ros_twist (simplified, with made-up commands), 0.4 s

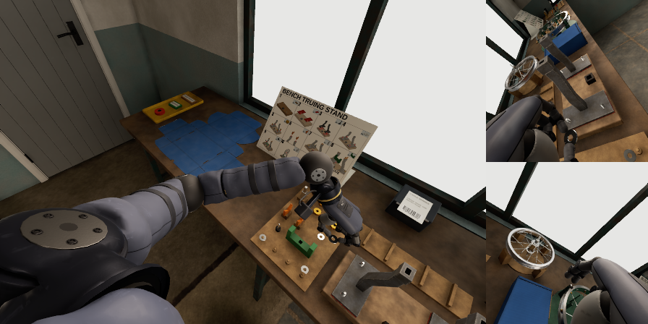R 305 -521 325, 19 -8 -98, 89 -41 21, 85, tips 15 -3 124, 23 97 125, 6 97 125, -10 40 66, -22 39 59. L 460 -12 166, 0 0 -100, 0 100 0, 8, tips 18 -30 107, 18 -62 108, 6 -45 65, -10 -42 57, -22 -41 52. Base. Head 34 45. Camera 117 45 707, 58 39 -71, 56 -83 0

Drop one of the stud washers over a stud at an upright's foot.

right_twist: {linear: {x: 0.000, y: 0.000, z: 0.000}, angular: {x: 0.00, y: 0.00, z: 0.00}}
right_gripper: {position: 0.085}
right_thumb: {thumb_x: 0.000, thumb_y: 0.000, thumb_z: 0.000}
right_index: {index_x: 0.000, index_y: 0.000, index_z: 0.000}
right_middle: {middle_x: 0.000, middle_y: 0.000, middle_z: 0.000}
right_ring: {ring_x: 0.000, ring_y: 0.000, ring_z: 0.000}
right_little: {little_x: 0.000, little_y: 0.000, little_z: 0.000}
left_twist: {linear: {x: 0.076, y: -0.188, z: -0.062}, angular: {x: 0.01, y: 0.03, z: 0.35}}
left_gripper: {position: 0.000}
left_thumb: {thumb_x: 0.000, thumb_y: 0.000, thumb_z: 0.000}
left_index: {index_x: 0.000, index_y: 0.000, index_z: 0.000}
left_middle: {middle_x: 0.000, middle_y: 0.000, middle_z: 0.000}
left_ring: {ring_x: 0.000, ring_y: 0.000, ring_z: 0.000}
left_little: {little_x: 0.000, little_y: 0.000, little_z: 0.000}
cmd_vel: {linear: {x: 0.000, y: 0.000}, angular: {z: 0.000}}
head: {pan: 0.00, tilt: 0.00}
